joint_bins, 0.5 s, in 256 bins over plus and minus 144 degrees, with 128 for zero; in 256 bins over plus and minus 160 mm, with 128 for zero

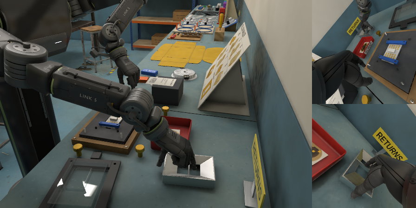R joints 79 13 -98 32 94 -38 -2, 735 -142 26, 0 0 -100, 94 35 0, 55, tips 13 -7 104, 13 85 105, 6 37 62, -8 34 55, -18 33 50. L joints 113 28 -128 129 46 -59 105, 446 55 100, 0 0 -100, -97 23 0, 22, tips 13 -16 105, 13 -63 105, 5 -37 62, -8 -34 56, -18 -33 50. Torso joints 661. Base. Camera 929 -600 473, -43 77 -47, 87 49 -1

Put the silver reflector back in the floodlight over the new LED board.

128 128 128 128 128 128 128 176 128 128 128 128 128 128 128 128 128 128 128 128 128 128 128 126 147 131 131 134 136 97 68 128 128 128 128 128 128 128 128 128 128 128 128 128 128 128 129 128 128 128
